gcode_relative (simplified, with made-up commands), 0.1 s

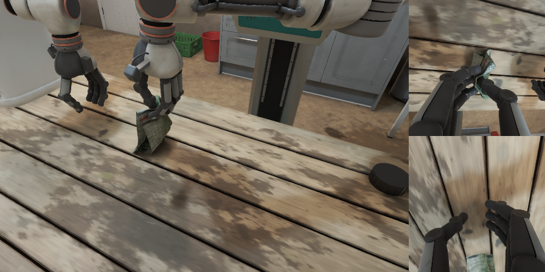R 590 -363 49, 0 0 -100, -100 5 0, 32, tips 0 -26 145, 23 24 147, 0 24 146, -23 24 147. L 604 -118 115, 1 -12 -99, 7 -99 12, 1, tips 0 7 145, 23 -2 145, 0 -11 148, -23 -2 145. Base. Camera 965 176 402, -70 -35 -62, -46 89 2

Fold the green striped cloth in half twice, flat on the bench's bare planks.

T1 G91 G1 X0.0 Y0.0 Z0.0 A0.0 B0.0 C0.0 S32.5
T2 G91 G1 X-0.5 Y7.9 Z-8.0 A-2.4 B-0.1 C0.0 S0.0
